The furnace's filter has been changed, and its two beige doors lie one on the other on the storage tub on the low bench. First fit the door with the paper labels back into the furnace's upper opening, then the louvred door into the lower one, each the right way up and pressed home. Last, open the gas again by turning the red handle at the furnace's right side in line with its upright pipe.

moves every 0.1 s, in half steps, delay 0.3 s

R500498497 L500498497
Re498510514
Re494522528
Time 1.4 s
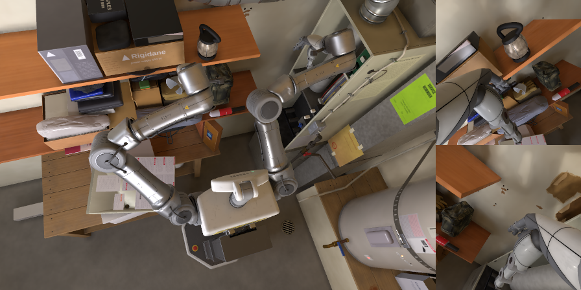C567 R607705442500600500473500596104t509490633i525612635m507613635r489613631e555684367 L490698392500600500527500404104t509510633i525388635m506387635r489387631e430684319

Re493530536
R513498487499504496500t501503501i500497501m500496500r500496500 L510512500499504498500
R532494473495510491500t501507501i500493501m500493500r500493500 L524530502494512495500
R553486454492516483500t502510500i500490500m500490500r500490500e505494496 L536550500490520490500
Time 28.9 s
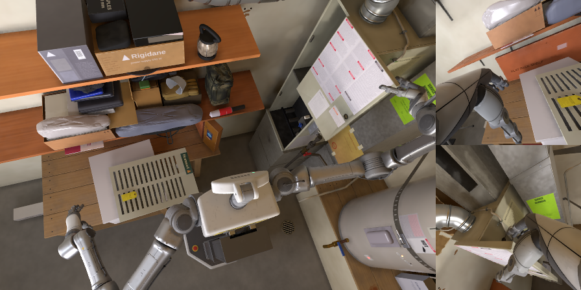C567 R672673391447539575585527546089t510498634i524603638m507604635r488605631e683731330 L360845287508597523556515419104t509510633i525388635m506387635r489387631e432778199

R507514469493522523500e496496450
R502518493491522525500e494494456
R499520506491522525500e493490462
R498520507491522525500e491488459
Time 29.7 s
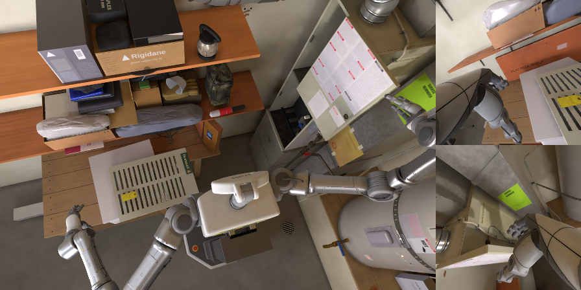C567 R676679379460532586581556517089t510498634i525604635m507604635r488605631e682730308 L360845287508597523556515419104t509510633i525388635m506387635r489387631e432778199

R498518504491522525500e493488491
R498518507491522525500e489484483
R497514512493520521500e487480480
R495508519495516516500e489480496
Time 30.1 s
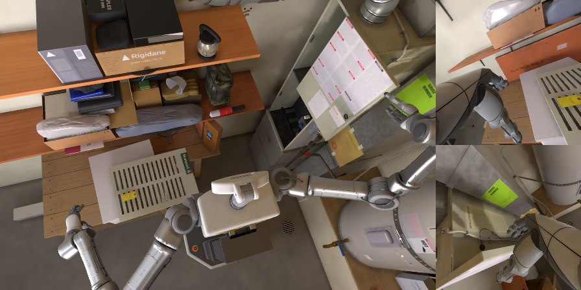C567 R676682379469530590572569502089t510498634i525604635m507604635r488605631e680727301 L360845287508597523556515419104t509510633i525388635m506387635r489387631e432778199

R491504527495512514500
R490502536496508511500
R489500539498506507500
R489500541499504506500
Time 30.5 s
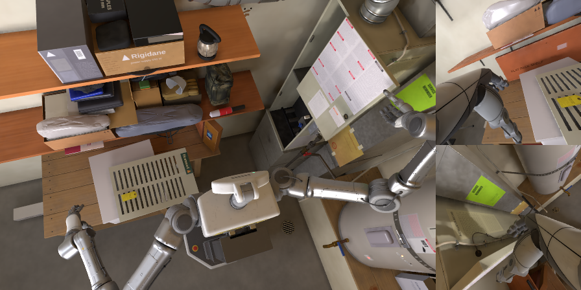C567 R676685382479531593558580486089t510498634i525604635m507604635r488605631e678723299 L360845287507597523556515419104t509510633i525388635m506387635r489387631e432778199

R488500540
R488500540
R484500545r500495501
R482500552r501493502
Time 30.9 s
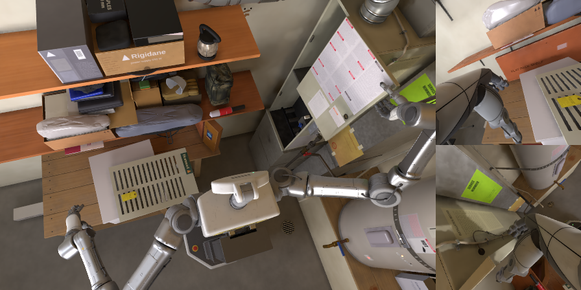C567 R674686388482532593552583481089t510498634i525604635m507604635r488605631e677719304 L360845287508597523556515419104t509510633i525388635m506387635r489387631e432778199

R480500556m499498500r501489502 L498500507
R481500558r502486503
R482500555r502484503
R484500551504500505500m500498500r502483503e494490515
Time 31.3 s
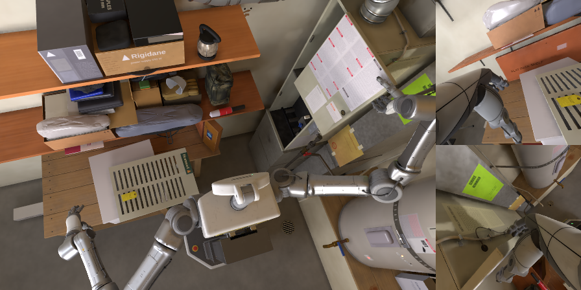C567 R672686394482533593551583480090t510498634i525604635m507606635r487614629e676717309 L360845287507597524556516419104t509510633i525388635m506387635r489387631e432778199

R487502548502500509500r502483503e492486509
R490504543501500514500m499499500r502483503e495492514
R494504538502500519500m499500500r501486502
R496504534502500519500m500501500
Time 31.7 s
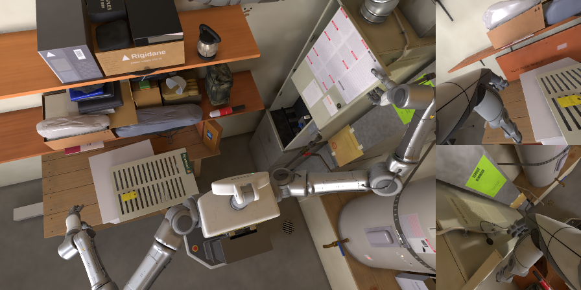C567 R668686404482534592551583479089t510498634i525604635m507603635r488610630e674713314 L360845287507597524556515419104t509510633i525388635m506387635r489387631e432778199

R494502528499498518500
R492504526499500521500t500501500r498489501
R492504529500500523500m500501500r498489501
R493506533500500520500t500502500
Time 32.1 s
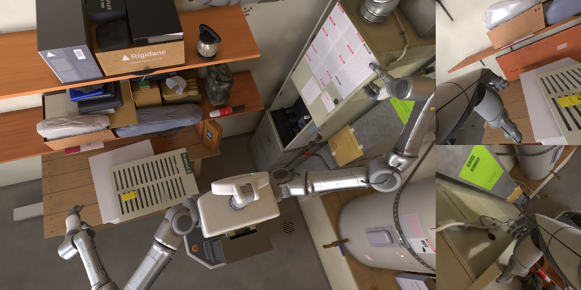C567 R667686409479535591542588477090t510497634i525604635m506603635r491604631e673711317 L360845287508597524556515419104t509510633i525388635m506387635r489387631e432778199

R494506541499500516500r497489501
R494506545501500512500m499500500
R495504549t501503500r496490502
R495504549505502509500t501503500r496490502
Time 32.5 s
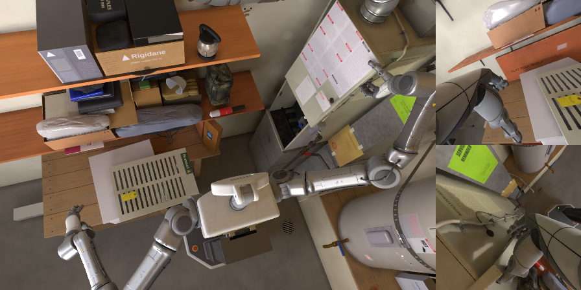C567 R664686411475535590532591474091t510496634i525604635m507604635r492604631e672710321 L359845287508597524556515419104t509510633i525388635m506387635r489387631e432778199

R496504544503504508500r496490502
R499504534505508506500t500503501m498499501r495489502
R501504527508512507500
R500504523509512505500r495490502
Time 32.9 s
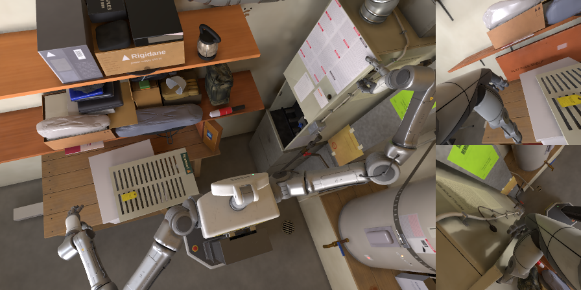C567 R663686416474535590531591473091t510497633i525604635m508605635r491604631e670708324 L359845287508597524556515419104t509510633i525388635m506387635r489387631e431778199

R500504523508512504500m498499500
R499504521508514504500t501504501
R498504520509514505500t501505501
R498504520509514505500
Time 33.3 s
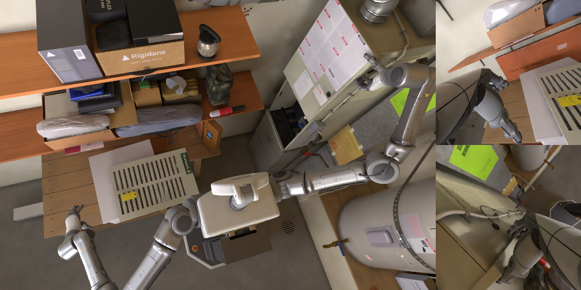C567 R662686419481534592532591473091t510497634i525604635m507605636r490604631e669706323 L359845287508597524556515419104t509510633i525388635m506387635r489387631e432778199

R498504520508514504500t501506501
R496504521508514504500e505506504
R496504521509512505500t501507501r495490502e508510507
R498504520509512505500e507508502
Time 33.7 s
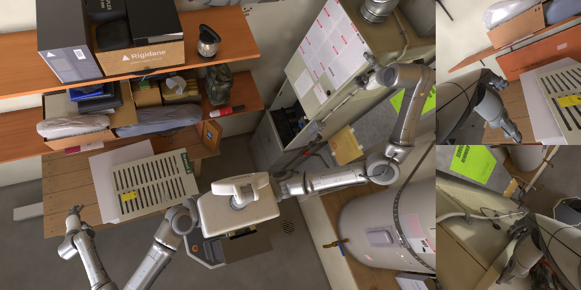C567 R662687420489532594532591473092t510496634i525604635m506604636r489604631e668705322 L359845287508597524556515419104t509510633i525388635m506387635r489387631e432778199

R497504522508512504500t501507501r495490502
Rt501508501
R500504523508504507500
hold
